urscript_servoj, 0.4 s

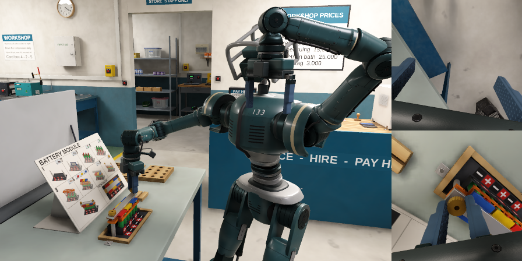R joints 56 51 -57 101 -110 99 -138, 464 -271 109, 1 0 -100, -1 100 0, 24. L joints -8 138 44 99 -36 104 -141, 330 255 494, 0 0 -100, 0 100 0, 110. Torso joints 456. Base. Camera 953 729 610, -61 -76 -23, -78 63 1
servoj([0.9857, 0.8846, -0.9906, 1.7609, -1.9118, 1.7295, -2.4111]) # right
rq_move(198) # right
servoj([-0.1415, 2.4085, 0.7595, 1.7286, -0.6360, 1.8069, -2.4625]) # left
rq_move(0) # left
set_torso([0.456])
set_base([0.000, 0.000, 0.0000])

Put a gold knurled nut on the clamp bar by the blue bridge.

servoj([0.9631, 0.8828, -0.9725, 1.7606, -1.9234, 1.7225, -2.2087]) # right
rq_move(255) # right
set_base([0.000, 0.000, 0.0001])
